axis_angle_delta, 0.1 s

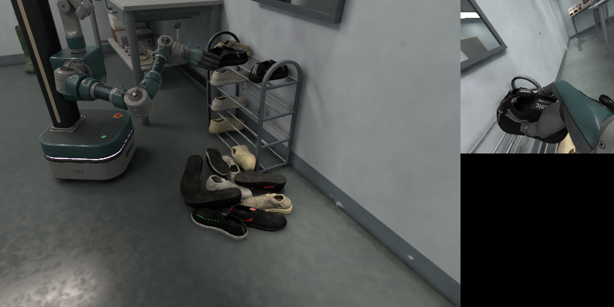R 668 17 610, 79 49 -36, 55 -83 8, 58, tips 24 8 126, 21 80 129, 2 82 127, -15 81 123, -34 86 110. Base. Camera 769 -1406 1057, -1 82 -57, 100 3 2

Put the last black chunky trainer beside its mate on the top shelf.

position: 2.1 1.4 -0.6; rotation: -0.30 -0.96 0.00 1.5; gripper: 4.3; thumb: -0.6 3.3 -0.5; index: 0.0 -0.6 0.0; middle: 0.2 -1.5 -0.3; ring: 0.2 -1.6 -0.2; little: 0.0 0.0 0.0
base: 0.0 0.0 0.0
